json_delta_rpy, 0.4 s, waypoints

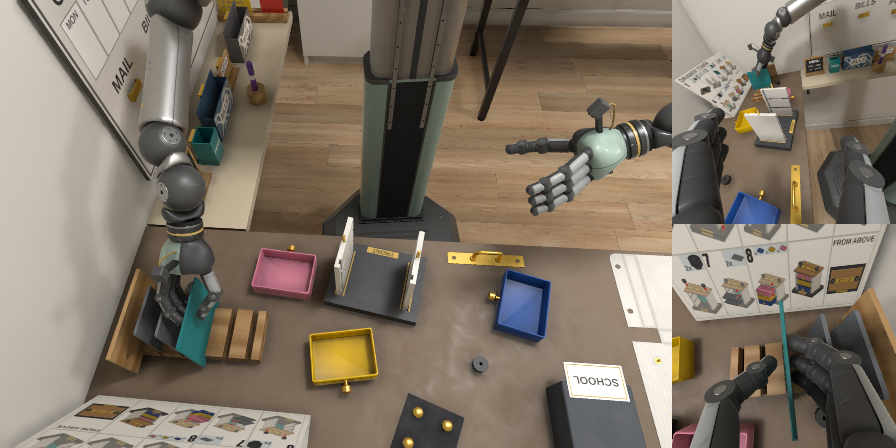R 503 -475 914, 63 -9 -77, -15 -99 0, 13, tips 0 -17 145, 23 15 147, 0 14 147, -23 14 147. L 335 129 1062, 5 -92 -38, -95 7 -30, 126, tips 0 76 145, 23 -74 147, 0 -74 147, -23 -74 147. Base. Camera 775 -194 1661, -51 -1 -86, 4 100 -3

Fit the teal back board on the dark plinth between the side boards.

{"right": {"position": {"x": 3.8, "y": -2.3, "z": -4.8}, "rotation": {"roll": 0.0, "pitch": -0.1, "yaw": 0.0}, "grip": 0.00, "thumb": {"thumb_x": 0.0, "thumb_y": 7.7, "thumb_z": 0.0}, "index": {"index_x": 0.0, "index_y": -7.9, "index_z": 0.0}, "middle": {"middle_x": 0.0, "middle_y": -9.3, "middle_z": 0.1}, "ring": {"ring_x": 0.0, "ring_y": -9.4, "ring_z": 0.1}}, "left": {"position": {"x": -1.0, "y": -0.4, "z": 0.8}, "rotation": {"roll": 0.6, "pitch": -0.5, "yaw": -0.1}}, "base": {"forward": 0.1, "left": -0.1, "turn_left": 0.0}}
